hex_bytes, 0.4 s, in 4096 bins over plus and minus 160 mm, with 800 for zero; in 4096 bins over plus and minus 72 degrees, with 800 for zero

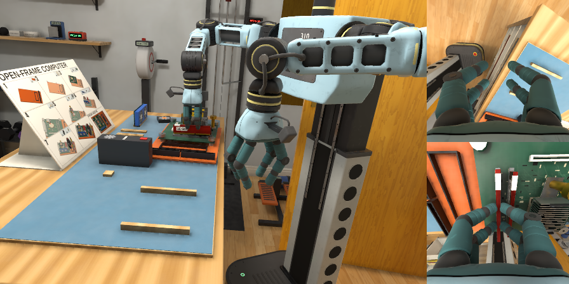R -53 314 1001, 5 100 1, 8 -2 100, 0, tips 19 -7 130, 19 9 131, -19 9 130, -19 -7 130. L 95 255 509, 0 100 0, -93 0 -38, 31, tips 19 24 131, 19 -23 131, -19 -24 131, -19 24 131. Base. Camera 396, 2 35 94, 100 -6 0

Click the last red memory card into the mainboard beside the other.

81580181F7FF822800FFF800800800800800800800800800800800800800800800800800800B8F800800800800800800800800800800800800800800800
